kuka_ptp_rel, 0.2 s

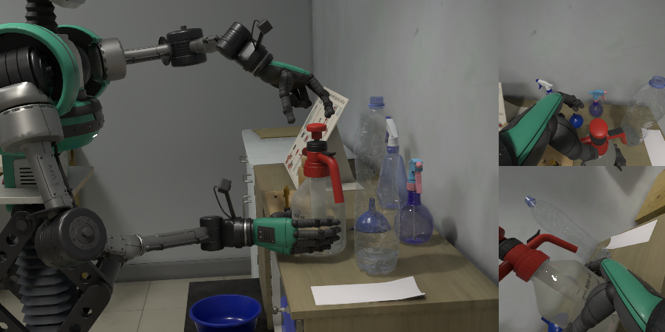R joints 15 20 -48 87 105 52 10, 561 -79 932, 87 49 0, 49 -87 1, 96, tips 15 -20 120, 21 110 123, 4 108 125, -13 106 122, -28 105 102. L joints 98 25 -89 100 49 -77 116, 559 -39 1151, 26 -42 -87, -90 -44 -5, 81, tips 15 0 125, 23 -95 126, 6 -97 126, -10 -40 66, -22 -39 60. Torso joints 341. Base. Camera 363 -1371 1331, 5 98 -21, 100 -6 -5

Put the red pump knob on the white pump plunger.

R: PTP_REL {A1 -4.71, A2 4.23, A3 0.88, A4 6.85, A5 0.03, A6 1.09, A7 -0.65}
R: GRIP(95.5)
R: SET_thumb({thumb_x 0.1, thumb_y -2.2, thumb_z -1.6})
R: SET_index({index_x 0.0, index_y 3.2, index_z -1.7})
R: SET_middle({middle_x 0.0, middle_y 2.8, middle_z -1.0})
R: SET_ring({ring_x 0.0, ring_y 2.1, ring_z -1.0})
R: SET_little({little_x 0.0, little_y 1.2, little_z -2.1})
L: PTP_REL {A1 -1.43, A2 5.54, A3 -1.17, A4 4.16, A5 -0.62, A6 5.48, A7 -7.42}
L: GRIP(65.8)
L: SET_thumb({thumb_x 0.1, thumb_y -5.3, thumb_z 0.7})
L: SET_index({index_x -0.2, index_y 5.5, index_z 0.3})
L: SET_middle({middle_x 0.0, middle_y 6.3, middle_z 0.6})
